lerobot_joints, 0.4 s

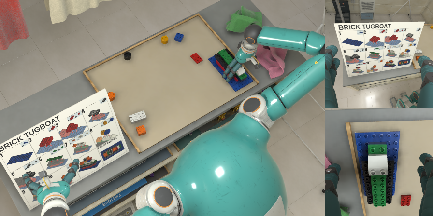R joints 84 132 -71 132 108 -68 -61, 304 -447 82, 2 0 -100, 13 99 1, 126, tips 0 -74 146, 12 74 147, -12 74 147. L joints 134 147 -66 118 -47 77 -96, 328 426 380, 73 -37 -58, -38 -92 11, 126, tips 0 75 145, 12 -74 147, -12 -74 147. Torso joints 396. Base. Camera -225 591 1720, 32 -36 -87, -68 -73 5
{"right_j1.pos": 83.6, "right_j2.pos": 132.1, "right_j3.pos": -71.5, "right_j4.pos": 131.8, "right_j5.pos": 108.0, "right_j6.pos": -67.7, "right_j7.pos": -61.3, "right_grip.pos": 100, "right_thumb_x.pos": 0.0, "right_thumb_y.pos": -74.1, "right_thumb_z.pos": 146.1, "right_index_x.pos": 11.5, "right_index_y.pos": 73.7, "right_index_z.pos": 146.9, "right_middle_x.pos": -11.5, "right_middle_y.pos": 73.7, "right_middle_z.pos": 147.1, "left_j1.pos": 133.9, "left_j2.pos": 147.0, "left_j3.pos": -66.0, "left_j4.pos": 118.3, "left_j5.pos": -46.7, "left_j6.pos": 77.3, "left_j7.pos": -96.2, "left_grip.pos": 100, "left_thumb_x.pos": 0.0, "left_thumb_y.pos": 75.1, "left_thumb_z.pos": 145.5, "left_index_x.pos": 11.5, "left_index_y.pos": -74.1, "left_index_z.pos": 146.5, "left_middle_x.pos": -11.5, "left_middle_y.pos": -74.1, "left_middle_z.pos": 146.5, "t1.pos": 396.2, "forward.pos": 0.0, "left.pos": 0.0, "turn_left.pos": 0.0}

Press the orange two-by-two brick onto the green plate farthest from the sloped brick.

{"right_j1.pos": 86.3, "right_j2.pos": 129.0, "right_j3.pos": -62.8, "right_j4.pos": 134.8, "right_j5.pos": 111.3, "right_j6.pos": -75.0, "right_j7.pos": -62.3, "right_grip.pos": 76, "right_thumb_x.pos": 0.0, "right_thumb_y.pos": -57.8, "right_thumb_z.pos": 145.6, "right_index_x.pos": 11.5, "right_index_y.pos": 52.9, "right_index_z.pos": 146.5, "right_middle_x.pos": -11.5, "right_middle_y.pos": 53.6, "right_middle_z.pos": 146.7, "left_j1.pos": 133.9, "left_j2.pos": 147.0, "left_j3.pos": -66.0, "left_j4.pos": 118.2, "left_j5.pos": -46.8, "left_j6.pos": 77.3, "left_j7.pos": -96.2, "left_grip.pos": 100, "left_thumb_x.pos": 0.0, "left_thumb_y.pos": 75.1, "left_thumb_z.pos": 145.4, "left_index_x.pos": 11.5, "left_index_y.pos": -74.1, "left_index_z.pos": 146.5, "left_middle_x.pos": -11.5, "left_middle_y.pos": -74.1, "left_middle_z.pos": 146.5, "t1.pos": 396.2, "forward.pos": 0.1, "left.pos": -0.1, "turn_left.pos": 0.0}
